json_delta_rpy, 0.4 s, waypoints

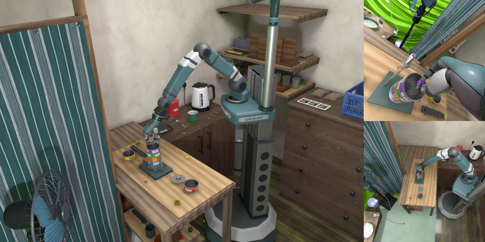R 621 179 206, -6 -4 -100, 95 31 -7, 2, tips 16 36 124, 15 61 125, 7 44 63. Base. Camera 659 1692 1116, -13 -88 -46, -98 17 -5

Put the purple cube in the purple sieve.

{"arm": {"position": {"x": -2.8, "y": -0.5, "z": -14.6}, "rotation": {"roll": 0.0, "pitch": 0.0, "yaw": 0.5}, "grip": 0.00, "thumb": {"thumb_x": -0.9, "thumb_y": 13.0, "thumb_z": -5.0}, "index": {"index_x": 2.3, "index_y": -13.7, "index_z": -4.8}, "middle": {"middle_x": 0.0, "middle_y": 0.8, "middle_z": 0.1}}, "base": {"forward": 0.2, "left": 0.0, "turn_left": 0.0}}
